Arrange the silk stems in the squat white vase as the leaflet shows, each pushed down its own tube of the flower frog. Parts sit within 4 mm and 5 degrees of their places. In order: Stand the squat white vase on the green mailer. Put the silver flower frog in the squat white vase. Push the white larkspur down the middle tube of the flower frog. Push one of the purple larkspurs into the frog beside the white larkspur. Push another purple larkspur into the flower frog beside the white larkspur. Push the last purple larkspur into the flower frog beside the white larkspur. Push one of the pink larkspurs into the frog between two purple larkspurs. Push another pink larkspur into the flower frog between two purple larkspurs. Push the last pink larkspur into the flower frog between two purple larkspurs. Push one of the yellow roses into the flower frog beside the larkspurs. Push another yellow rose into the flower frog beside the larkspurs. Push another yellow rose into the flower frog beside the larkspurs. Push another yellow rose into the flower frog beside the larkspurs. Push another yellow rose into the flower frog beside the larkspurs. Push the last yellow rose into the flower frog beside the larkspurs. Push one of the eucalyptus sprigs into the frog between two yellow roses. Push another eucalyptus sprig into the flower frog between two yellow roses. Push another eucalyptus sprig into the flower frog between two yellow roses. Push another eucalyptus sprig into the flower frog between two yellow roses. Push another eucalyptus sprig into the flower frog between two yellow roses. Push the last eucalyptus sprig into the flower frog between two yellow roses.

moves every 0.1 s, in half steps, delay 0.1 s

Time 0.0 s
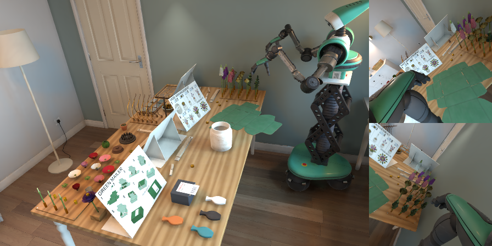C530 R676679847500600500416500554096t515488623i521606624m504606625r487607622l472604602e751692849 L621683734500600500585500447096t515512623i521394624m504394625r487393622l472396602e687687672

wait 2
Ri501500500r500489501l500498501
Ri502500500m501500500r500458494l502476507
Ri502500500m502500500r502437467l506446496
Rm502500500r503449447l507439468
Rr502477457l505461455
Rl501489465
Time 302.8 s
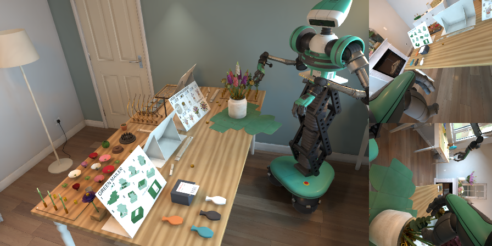C530 R624711777435576490519503402036t515521624i524572626m506572625r490541564l478540558e726695806 L649705610500600500595500532028t515475624i524432626m506431625r490460566l479461560e753684613

R529466510498502496500r500500501l501500501
R515478517493506490500t500498500i500503500m500503500r500499501
R503492540491514485500t500497500
R497504566488518479500r500499501l500499501
R492512587488520477500
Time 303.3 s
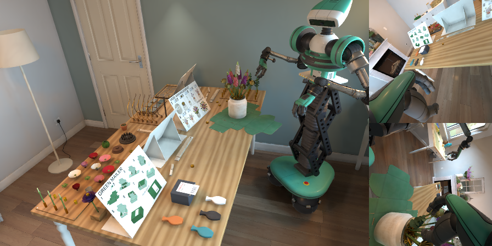C530 R628706786443582490510495401041t515519624i524575626m506575625r490540566l479540559e727693808 L649705609500600500595500532028t515475624i524432626m506431625r490460566l479461560e753684613

R487520599488522477500
R486524601490522477500
R487528599492522477500
R489530597492526477500
R493530595494528476500
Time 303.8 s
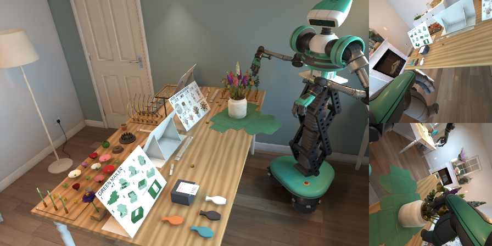C530 R625712810459591492490487401042t515518624i524575626m506575625r490540566l478539560e721691815 L649705610500600500595500532028t515475624i524432626m506431625r490460566l479461560e753684613

R497530592496528476500
R499530590498528476500
R499528592498528478500
R501524596500530478500
R501524598500530478500
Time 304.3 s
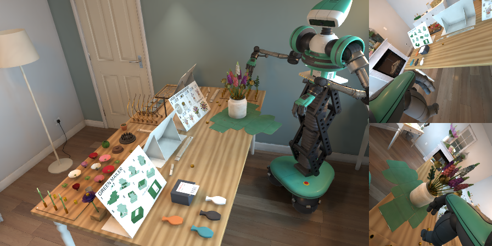C530 R624720836478598496461488409042t515518624i524575626m506575625r490540566l478539560e714687822 L649705610500600500595500532028t515475624i524432626m506431625r490460566l479461560e753684613

R499526594500528478500
R500530582502528478500
R499534566502526480500
R499532540503520486500
R499526518503512492500
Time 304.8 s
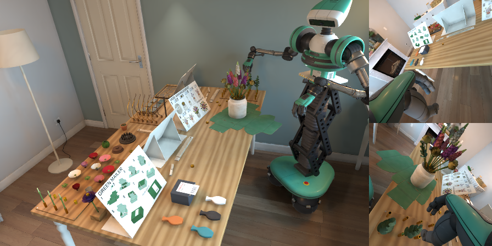C530 R625728859497600499438498422042t515518624i524575626m506575625r490540566l478539560e704680829 L649705610500600500595500532028t515475624i524432626m506431625r490460566l479461560e753684613

R500514506504506496500
hold
hold
hold
R500514498
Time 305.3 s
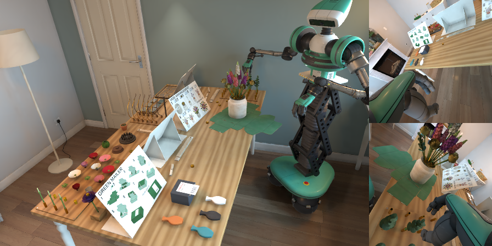C530 R625731860500600501434501425042t515518624i524575626m506575625r490540566l478539560e703680829 L649705610500600500595500532028t515475624i524432626m506431625r490460566l479461560e753684613

R502528498
R502540498500500498500
R502548498t500504500i500497500m500497500
R502542500t500506500i500494500m500495500
R502530500m500495500
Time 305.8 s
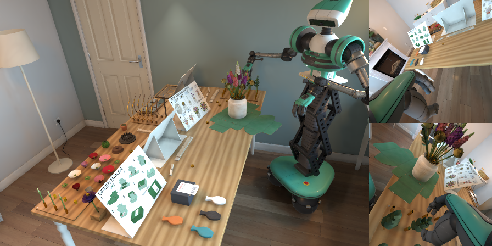C530 R625741860501600501434502425036t515521625i524572626m506573625r490540566l478539560e701682827 L649705610500600500595500532028t515475624i524432626m506431625r490460566l479461560e753684613

R500516500t500505500i500494500m500495500
Rt500504500i500494500m500495500
Rt500504500i500494500m500495500
Rt500504500i500494500m500495500
Rt500505500i500494500m500495500
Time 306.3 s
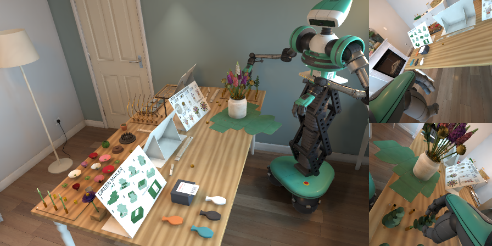C530 R625743860501600501434502425023t515527625i524564626m506566625r490540566l478539560e700682827 L649705610500600500595500532028t515475624i524432626m506431625r490460566l479461560e753684613

Rt499500500i500499500m500498500
Rt500508498i499496499m500498499r500500499
R500498500t501515495i499494497m500495497r500500497l501500497
R500484500t502521493i498491496m499492496
R500466500t502519494r500500497
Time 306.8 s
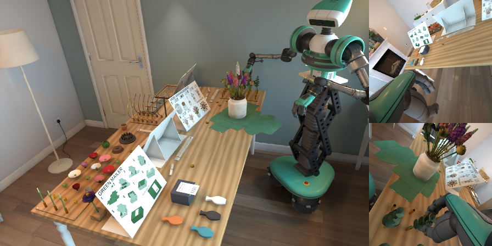C530 R625743860501600501434502425020t515529624i524562625m507564625r490540564l479539558e700682827 L649705610500600500595500532028t515475624i524432626m506431625r490460566l479461560e753684613

R500452500i498489497m499491497r500500497l501501497
R500446500m500491497
R500452500r500500497
R500464500r500500497l500500498
R500480500
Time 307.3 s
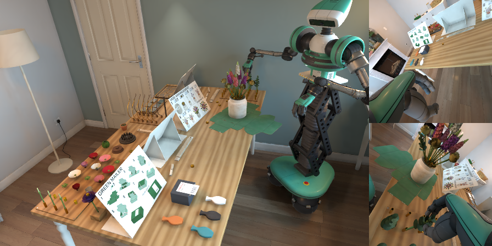C530 R625730860501600501434502425019t515529624i524562626m506564625r490540560l479540554e703680829 L649705610500600500595500532028t515475624i524432626m506431625r490460566l479461560e753684613

Rr500501498l500500498
hold
hold
R498484496496498502500r499501499l500501499
R493468488490498505500
R482456469483498509500
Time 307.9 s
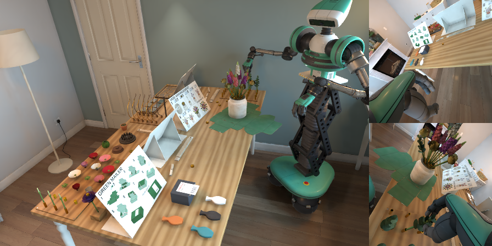C530 R625727859500600499435499424019t515529624i524562626m506564625r490541557l479540552e703680829 L649705610500600500595500532028t515475624i524432626m506431625r490460566l479461560e753684613

R470454450477496512500r500501499l500501499
R463458435475494512500e487510491
R458462425471494514500e487516487
R458462425469496514500
R458460425469496514500
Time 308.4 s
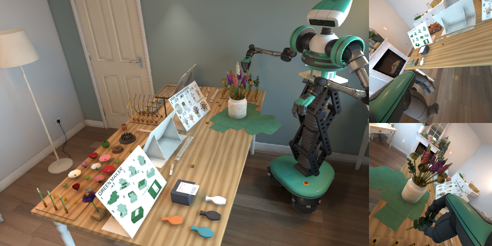C530 R616715842489597476440475424019t515529624i524562626m506564625r490542556l478542551e699684826 L649705610500600500595500532028t515475624i524432626m506431625r490460566l479461560e753684613

R460456425471494516500
R462454427471494516500
R465460430473496514500
R467468438475496514500
R474484446479498512500
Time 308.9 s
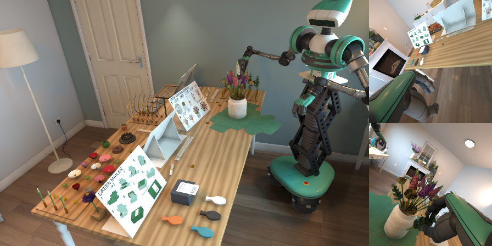C530 R606705823480586453447450431019t515529624i524562626m506564625r490542556l478542551e695689821 L649705610500600500595500532028t515475624i524432626m506431625r490460566l479461560e753684613

R479500457483498509500
R486512469488498507500
R493516481
R495516486498500500500
R497512490498500500500
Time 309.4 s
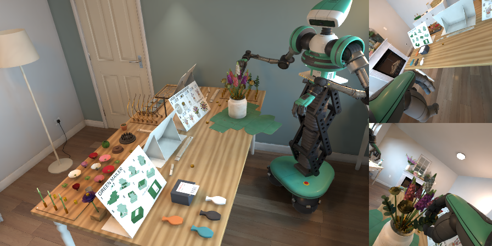C530 R601705811475578442452438438019t515529624i524562626m506564625r490542556l478542551e692693815 L649705610500600500595500532028t515475624i524432626m506431625r490460566l479461560e753684613

R498506496
hold
R500500500
hold
hold
R500504498
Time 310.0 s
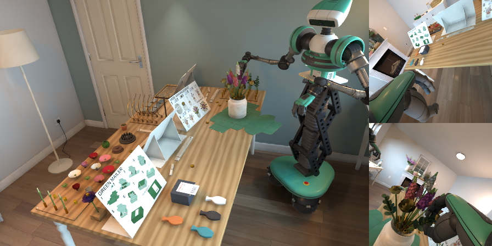C530 R601706811475577441453438438019t515529624i524562626m506564625r490542556l478542551e692694814 L649705610500600500595500532028t515475624i524432626m506431625r490460566l479461560e753684613

R500508496
R500508496
R500508494
R500508494
R498506494
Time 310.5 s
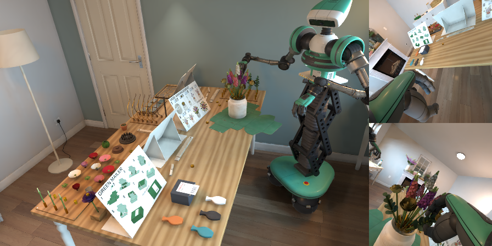C530 R601708809475577441453438438019t515529624i524562626m506564625r490542556l478542551e692694813 L649705610500600500595500532028t515475624i524432626m506431625r490460566l479461560e753684613

R498506494
R498506496
R498506496
R498506496
R498506494
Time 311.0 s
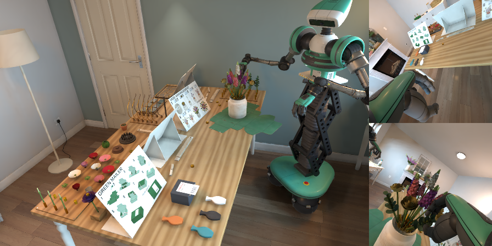C530 R600710808475577441453438438019t515529624i524562626m506564625r490542556l478542551e692695813 L649705610500600500595500532028t515475624i524432626m506431625r490460566l479461560e753684613

R498508494
R498508494
R498508494
R497508492
R497508492
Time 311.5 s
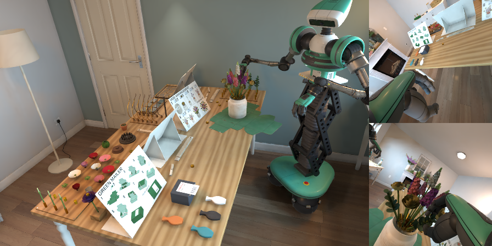C530 R599713806475577441453438438019t515529624i524562626m506564625r490542556l478542551e692696811 L649705610500600500595500532028t515475624i524432626m506431625r490460566l479461560e753684613

R498508494
R498508494
R498508494
R498508494
R498506494
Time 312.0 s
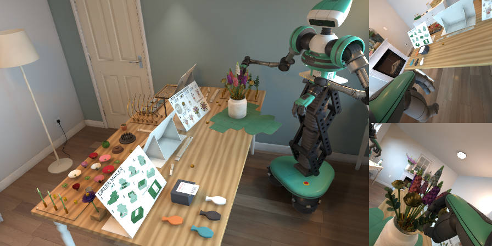C530 R598715805475577441452437438019t515529624i524562626m506564625r490542556l478542551e692696810 L649705610500600500595500532028t515475624i524432626m506431625r490460566l479461560e753684613

R498506494
R500504496
hold
R500500500
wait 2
Rt501518495m500491496r500501499
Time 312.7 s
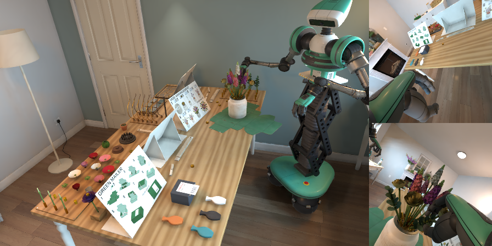C530 R598716804475577441453437438019t515529624i524562626m506564625r490542556l478542551e691697810 L649705610500600500595500532028t515475624i524432626m506431625r490460566l479461560e753684613

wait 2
Rt500509498i499495499m500495499
R500502498t500501500i500501500m499500500r500499500
Rt500499500i500501500m500501500
Rt500499500i500502500m500502500
Rt500498500i500502500m500502500
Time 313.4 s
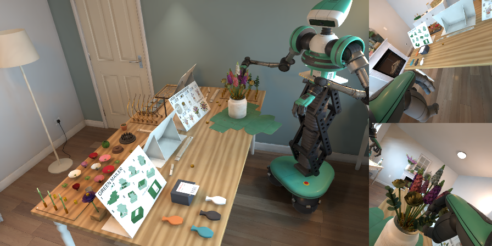C530 R598716804475577441453438438023t515527625i524564626m506565625r490542556l478542551e692697810 L649705610500600500595500532028t515475624i524432626m506431625r490460566l479461560e753684613

Rt500498500i500503500m500503500
Rt501493500i500509500m500507500r500499504l501498502
Rt500494500i500507500m500506500r500499503l501498505
Rt500496500r500499507l500499504
Rt500500499l500499503
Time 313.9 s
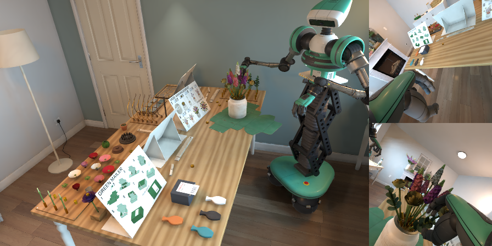C530 R598716804475577441453438438036t515521625i524572626m506572625r490541559l479540554e691697810 L649705610500600500595500532028t515475624i524432626m506431625r490460566l479461560e753684613

Rt500501500r500500503
R503490508r500500502l500500502
R507474518r500500502l500500502
R512460529
R517450537r500500502l501500502
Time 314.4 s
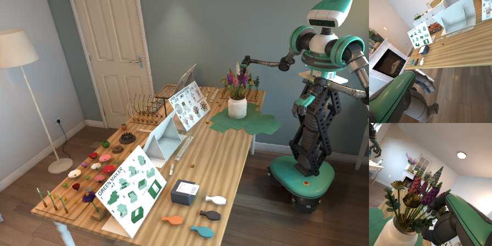C530 R599712806475577441453438438036t515521625i524572626m506573625r490540564l478539557e692696811 L649705610500600500595500532028t515475624i524432626m506431625r490460566l479461560e753684613

R521452545506500498500t500497500i500503500m500503500
R530460552518502493500l500500502
R545478563525502488500l500500501
R559498570531500486500
R570514573533502486500
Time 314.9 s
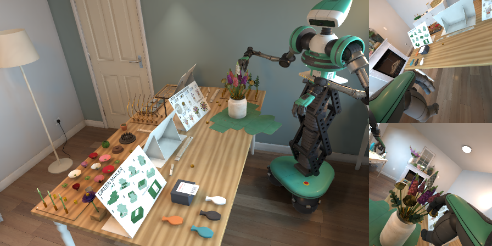C530 R608703821479586453448450431042t515519625i524575626m506576625r490540566l479539559e696691819 L649705610500600500595500532028t515475624i524432626m506431625r490460566l479461560e753684613

R573524571531504486500
R575534565529506486500
R575540561527508486500
R574546557525510486500
R574552555523512484500
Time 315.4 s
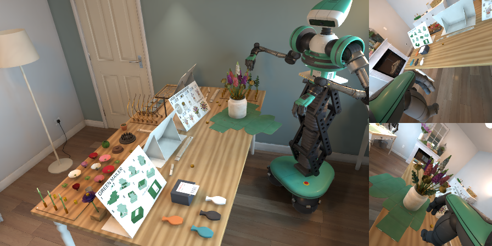C530 R628712841489597480440477424042t515519625i524575626m506576625r490540566l479539559e709687823 L649705610500600500595500532028t515475624i524432626m506431625r490460566l479461560e753684613

R570558547523512484500
R559564540521510486500
R540560527517508489500
R521548512513506491500
R506530504
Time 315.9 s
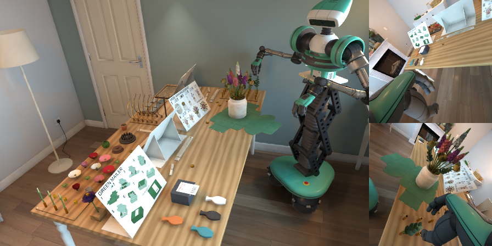C530 R644729852500600500431500428042t515519625i524575626m506576625r490540566l479539559e722687820 L649705610500600500595500532028t515475624i524432626m506431625r490460566l479461560e753684613

R502512500
hold
hold
R500500500
R498512500
R498528500502500500500
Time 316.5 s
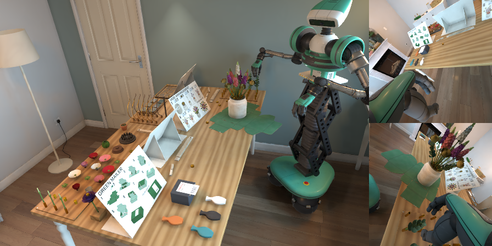C530 R644731853500600501431501428042t515519625i524575626m506576625r490540566l479539559e722687819 L649705610500600500595500532028t515475624i524432626m506431625r490460566l479461560e753684613

R500542498
R500548500t500504500i500495500m500497500
R500540500t500506500i500493500m500495500
R500530500t500506500i500493500m500495500
R502516498t500505500i500493500m500495500
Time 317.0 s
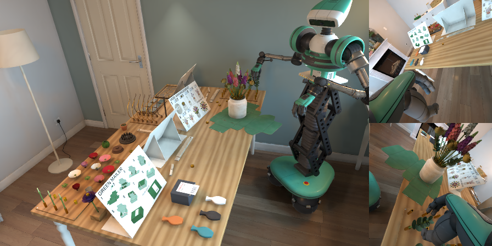C530 R644742853501600502431501428033t515523625i524570626m506572625r490540566l479539559e720689818 L649705610500600500595500532028t515475624i524432626m506431625r490460566l479461560e753684613

R500504498t500504500i500493500m500495500
Rt500504500i500493500m500495500
Rt500505500i500493500m500495500
Rt500501500i500497499m500495500
Rm500495500
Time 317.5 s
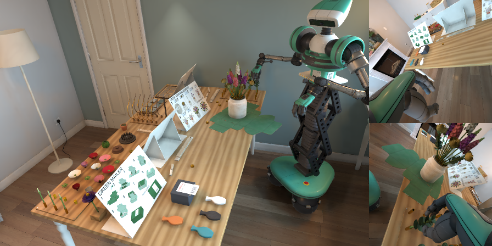C530 R644743852500600502431502428021t515527625i524561627m506565626r490540566l479539559e720689817 L649705610500600500595500532028t515475624i524432626m506431625r490460566l479461560e753684613

R500498502t500507498i499494498m500498499
R500484502t501515496i498492498m500496498r500500497l500500498
R500466500t501517495i498491498m500496497l501500497
R500452500m500495497r500500497
R498444500t500514496i499492497m500493497r500500497l501501497
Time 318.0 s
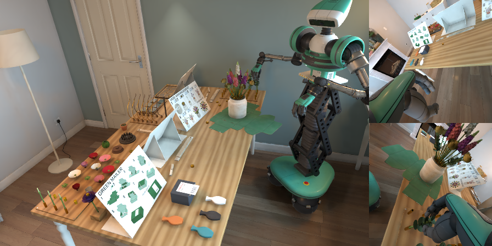C530 R644739852501600502431502428015t516531624i524558626m506564625r490540563l479539557e721688818 L649705610500600500595500532028t515475624i524432626m506431625r490460566l479461560e753684613

R498448500t500513496i499493497m500491496r500500497
R498460500t499510497m500491496r500500497l500500498
R500480502t501507498i499495499m500497499r500500497l500500498
Rt499491504i501504502m500505504r500500506l500499505
Rt499494504i501500502m500503504
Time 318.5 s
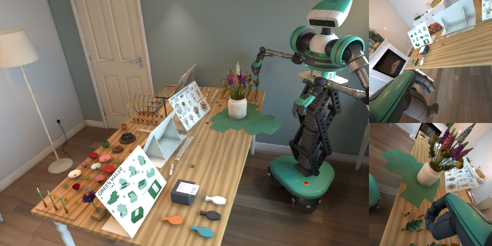C530 R644729852500600502431502428000t516543621i523552624m506555621r491540559l479540554e722687820 L649705610500600500595500532028t515475624i524432626m506431625r490460566l479461560e753684613

Rt500497503i501499501m500500503
Rt500503501i500496501m500497501
Rt500506500m500495500
Rt500498500i500506500m500501500
Rt500490500i500512501m500508500
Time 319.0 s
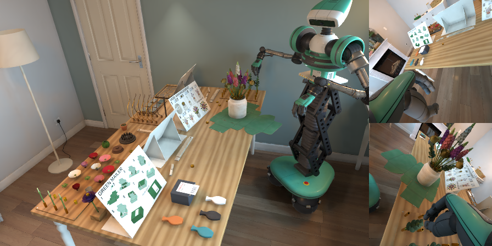C530 R644729853501600502431502428000t515540625i524551626m506555626r491540566l479539560e722687820 L649705610500600500595500532028t515475624i524432626m506431625r490460566l479461560e753684613

Rt500484500i500516501m500515500
Rt500482500i500518500m500517500
Rt500487500i500513499m500513500
hold
hold
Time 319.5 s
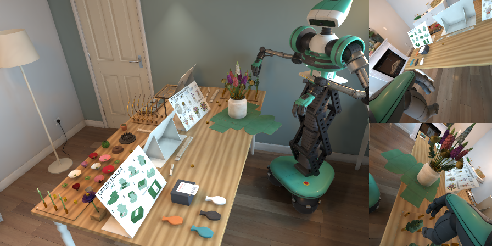C530 R644729853500600502431502428036t515521625i524572626m506573625r491540566l479539560e722687820 L649705610500600500595500532028t515475624i524432626m506431625r490460566l479461560e753684613

hold
hold
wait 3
R500514498
R500532496
R500548498498500500500
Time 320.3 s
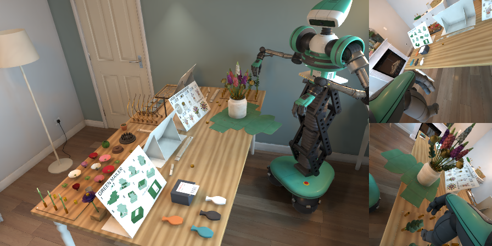C530 R644731852500600502431501428042t515518625i524575626m506576625r491540566l479539560e722687819 L649705610500600500595500532028t515475624i524432626m506431625r490460566l479461560e753684613

R502554498t500505500i500497500m500497500
R502548498t500507500i500494500m500495500
R500534498m500495500
R500518500t500506500i500494500m500495500
Rt500505500i500494500m500495500
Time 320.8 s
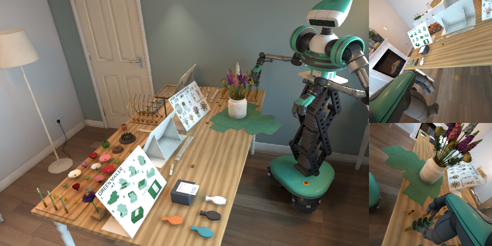C530 R644743852500600501431501428031t515524625i524570626m506571625r491540566l479539560e720689817 L649705610500600500595500532028t515475624i524432626m506431625r490460566l479461560e753684613

Rt500505500i500494500m500495500
Rt500505500i500494500m500495500
Rt500500499i500499500m500495500
Rt500503499i500497499m500499499
Rt501510497i499495498m500497498r500500499l500500499
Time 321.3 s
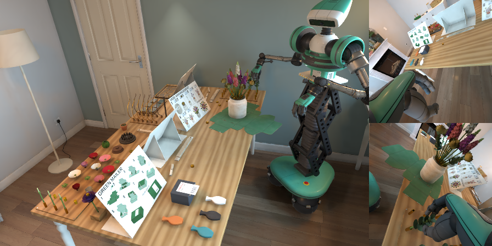C530 R644743852500600501431501428022t515527625i524564626m506564626r491540566l479539560e720689817 L649705610500600500595500532028t515475624i524432626m506431625r490460566l479461560e753684613

Rt502518496i499492498m500495498r500500497l500500497
R500496500t502516496l501500497
R500484500m500494498r500500497
R500468500i498491497m500493497r499500497l501501497
R500452500
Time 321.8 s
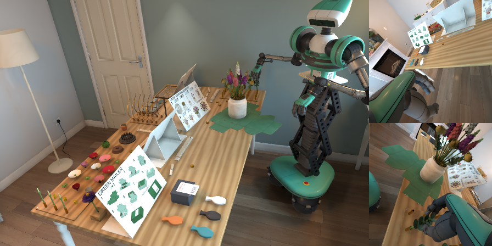C530 R644741852500600501431501428019t515530624i525563626m506565625r491540563l480539557e721689818 L649705610500600500595500532028t515475624i524432626m506431625r490460566l479461560e753684613

R500446500t501515495r500500497
R500452500t501516495r500501497l500500498
R500464500l500500498
R500480500t502517495r500501497l500500498
Ri498491497l500501498
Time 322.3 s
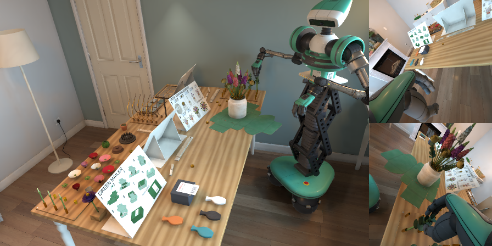C530 R644730852500600501431501428019t515530624i524563626m506564625r490541559l479540553e722687819 L649705610500600500595500532028t515475624i524432626m506431625r490460566l479461560e753684613

Rm500493497r500501498
hold
R500496498t502518494i499490497m500492497r499501499l500501499
R499484486502500498500t502519494r499501499
R500472470502498494500i498490497l500501500e516492501
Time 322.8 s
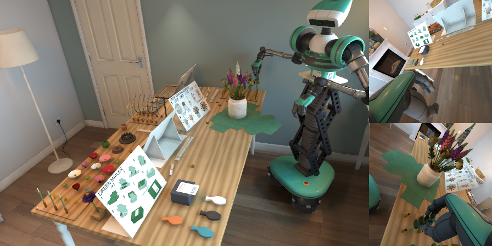C530 R644728851501600501431501428019t515530624i524563625m506564625r490542556l478541551e722687819 L649705610500600500595500532028t515475624i524432626m506431625r490460566l479461560e753684613

R500466444501496492500
R498462418499494492500
R495464402497492490500
R492468396497492490500
R492474392495492490500
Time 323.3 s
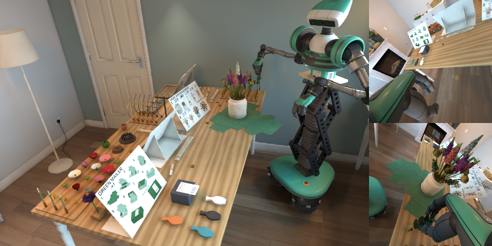C530 R644719831508600502435507424019t515530624i524563626m507564625r490543556l478542551e727686818 L649705610500600500595500532028t515475624i524432626m506431625r490460566l479461560e753684613

R490476392495492492500
R486476393495494492500
R486478391495494492500
R482480391494494494500
R478482391494494496500
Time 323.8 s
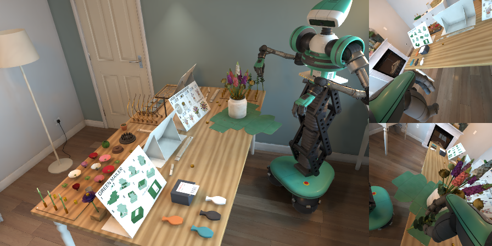C530 R641713798516599499441509420019t515530624i524563626m507564625r490543556l478542551e724689816 L649705610500600500595500532028t515475624i524432626m506431625r490460566l479461560e753684613

R476484391496496496500
R472484394496498498500
R468484394496498500500
R464486392
R460488395498500500500
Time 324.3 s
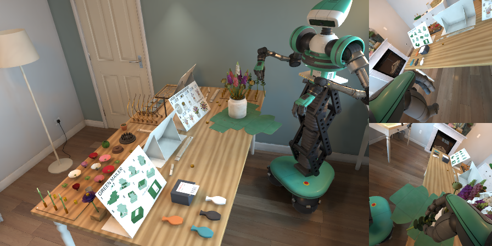C530 R636709772518598498443509418019t515530624i524563626m507564625r490543556l478542551e714691817 L649705610500600500595500532028t515475624i524432626m506431625r490460566l479461560e753684613

R456488395
R450488397500502502500
R444488400502504504500e397508470
R437486404504506504500e394508452
R431486407508508503500e393504440
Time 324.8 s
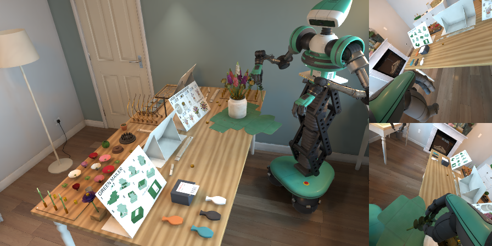C530 R623707744518598499442510419019t515530624i524563626m507564625r490543556l478542551e688693814 L649705610500600500595500532028t515475624i524432626m506431625r490460566l479461560e753684613

R423484413512510503500e392494430
R416482424516512503500e396486422
R407480437520514502500e399474415
R400480451526516504500e405460415
R399480467530518504500
